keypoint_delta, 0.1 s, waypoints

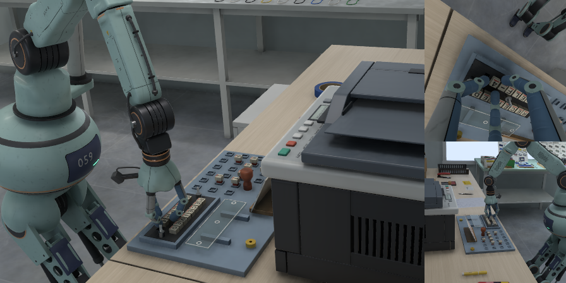R -181 760 1259, -4 100 8, 42 -6 90, 26, tips 0 -21 147, 19 10 147, -18 10 147. Base. Camera 811, -4 42 91, 100 9 0

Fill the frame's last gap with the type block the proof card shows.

R510470520502500504498500496t500500499i499500500m500500500 B500500500
